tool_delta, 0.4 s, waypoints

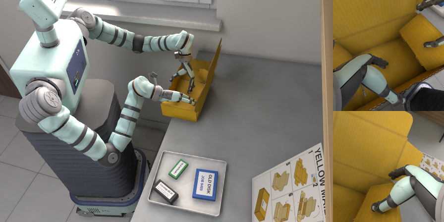R -4 866 787, 55 81 22, 77 -39 -51, 79, tips 15 -3 104, 18 89 104, 4 90 105. L -23 907 926, -61 73 -30, -79 -54 30, 81, tips 13 7 102, 18 -89 104, 3 -90 105. Base. Camera 952, -7 76 65, 100 9 0

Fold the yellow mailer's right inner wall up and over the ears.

R502485519526481471501t497498500i500500500m500500500 L497497506497500499499t499499500i500500500m495490498
